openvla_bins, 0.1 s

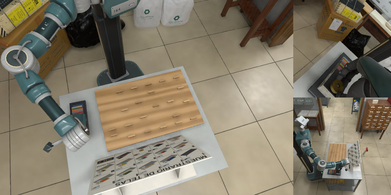R -305 141 882, -4 43 90, -44 -82 37, 14, tips 10 32 123, 24 65 126, 6 58 123, -10 41 57, -22 41 51. Base. Camera 946, 3 -43 -90

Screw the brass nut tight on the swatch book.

128 128 128 129 117 106 41 128 127 128 127 129 128 128 128 128 128 128 128 128 128 128 128 128 128
